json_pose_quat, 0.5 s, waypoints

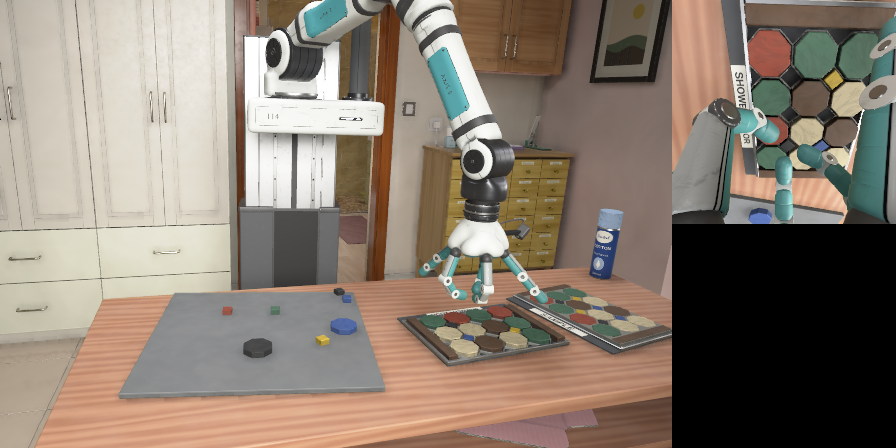R 550 313 61, 0 1 -100, 77 -64 0, 27, tips 0 -22 132, 113 -37 130, 13 17 133, -13 18 133, -113 -37 129. Base. Camera 1347 -52 412, -96 13 -26, 13 99 4
{"arm": {"position": [0.550, 0.313, 0.061], "rotation": [0.002, -0.905, -0.425, -0.002], "gripper": 0.027, "thumb": [0.000, -0.022, 0.132], "index": [0.113, -0.037, 0.130], "middle": [0.013, 0.017, 0.133], "ring": [-0.013, 0.018, 0.133], "little": [-0.113, -0.037, 0.129]}, "base": [0.000, 0.000, 0.000]}

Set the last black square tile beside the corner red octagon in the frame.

{"arm": {"position": [0.443, 0.148, 0.060], "rotation": [0.001, -0.960, -0.282, 0.002], "gripper": 0.028, "index": [0.112, -0.037, 0.130]}}
